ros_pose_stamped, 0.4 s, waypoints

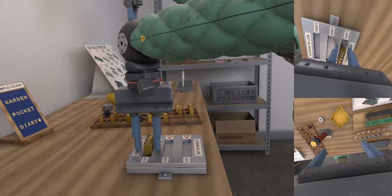R 766 -230 330, 0 0 -100, 0 -100 0, 110. L 671 371 36, 0 0 -100, 100 -6 0, 29. Camera 610 861 234, 11 -97 -20, -99 -10 -7
right_pose: {position: {x: 0.7662, y: -0.2303, z: 0.3297}, orientation: {x: 1.000, y: 0.000, z: -0.001, w: 0.001}}
right_gripper: {position: 0.1100}
left_pose: {position: {x: 0.6705, y: 0.3710, z: 0.0363}, orientation: {x: 0.727, y: 0.687, z: 0.002, w: 0.001}}
left_gripper: {position: 0.0289}

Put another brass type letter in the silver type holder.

right_pose: {position: {x: 0.7660, y: -0.2304, z: 0.3298}, orientation: {x: 1.000, y: 0.000, z: 0.000, w: 0.001}}
left_pose: {position: {x: 0.6680, y: 0.3382, z: 0.0781}, orientation: {x: 0.727, y: 0.687, z: 0.003, w: 0.002}}
